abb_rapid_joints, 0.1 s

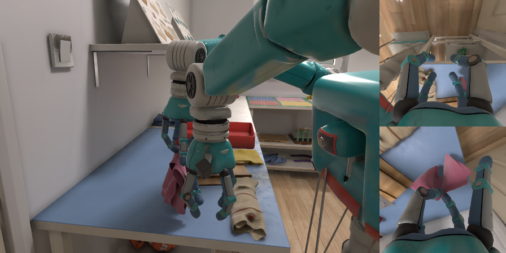R joints 120 16 -92 61 115 -81 50, 507 61 166, 9 1 -100, 96 27 8, 0, tips 0 -7 120, 83 0 119, 0 6 120, -84 0 118. L joints 119 67 -108 116 -68 69 105, 424 225 120, -1 1 -100, 74 67 0, 43, tips 0 29 123, 28 0 123, 0 -28 123, -28 0 123. Torso joints 296. Base. Camera 405 646 371, 12 -96 -24, -99 -13 0
T_ROB_R: MoveAbsJ [119.7,15.6,-91.9,60.5,115.1,-81.5,50.1], vmax, fine, tool0;
T_ROB_R: g_MoveTo 0.0;
T_ROB_R: Set_thumb [0.0,-7.5,120.3];
T_ROB_R: Set_index [82.7,0.0,119.0];
T_ROB_R: Set_middle [0.0,5.9,119.9];
T_ROB_R: Set_ring [-83.9,0.0,118.3];
T_ROB_L: MoveAbsJ [119.4,66.7,-108.0,115.8,-68.2,69.0,105.3], vmax, fine, tool0;
T_ROB_L: g_MoveTo 43.3;
T_ROB_L: Set_thumb [0.0,28.6,123.0];
T_ROB_L: Set_index [28.3,0.0,122.8];
T_ROB_L: Set_middle [0.0,-28.1,122.9];
T_ROB_L: Set_ring [-28.1,0.0,122.8];
Set_torso [296.0];
Set_base [0.0,0.0,0.0];

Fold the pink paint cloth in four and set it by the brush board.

T_ROB_R: MoveAbsJ [119.9,15.4,-92.2,60.1,115.7,-81.6,55.8], vmax, fine, tool0;
T_ROB_R: Set_thumb [0.0,8.2,109.6];
T_ROB_R: Set_index [84.8,0.0,117.0];
T_ROB_R: Set_middle [0.0,-16.8,102.6];
T_ROB_R: Set_ring [-85.1,0.0,117.8];
T_ROB_L: g_MoveTo 44.1;
T_ROB_L: Set_thumb [0.0,29.1,123.2];
T_ROB_L: Set_index [28.3,0.0,122.7];
T_ROB_L: Set_middle [0.0,-29.2,122.8];
T_ROB_L: Set_ring [-28.4,0.0,122.9];
Set_base [0.1,0.0,0.0];
